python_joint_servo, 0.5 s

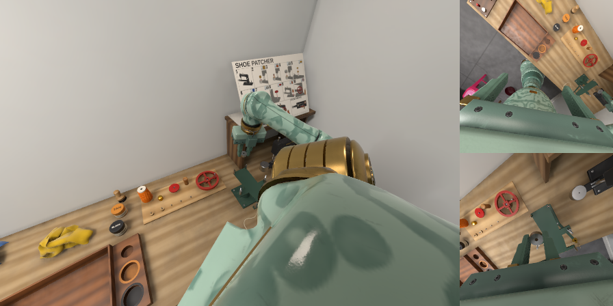R joints -30 54 50 129 120 -136 108, 265 -492 1044, 14 -3 -99, -73 -67 -9, 25. L joints 139 12 -100 77 -91 125 -160, 410 38 1367, 0 0 -100, 0 -100 0, 110. Torso joints 405. Base. Head -60 42. Camera 86 -73 1449, 37 -64 -67, -87 -50 0
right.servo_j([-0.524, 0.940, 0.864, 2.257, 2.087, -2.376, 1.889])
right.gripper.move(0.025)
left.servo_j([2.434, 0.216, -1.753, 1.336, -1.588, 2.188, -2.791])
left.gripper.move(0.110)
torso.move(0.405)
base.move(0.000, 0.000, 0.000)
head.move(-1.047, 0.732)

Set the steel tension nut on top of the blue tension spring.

right.servo_j([-0.736, 0.894, 1.220, 2.016, 2.241, -2.491, 1.701])
right.gripper.move(0.019)
left.servo_j([2.434, 0.214, -1.754, 1.335, -1.589, 2.188, -2.792])
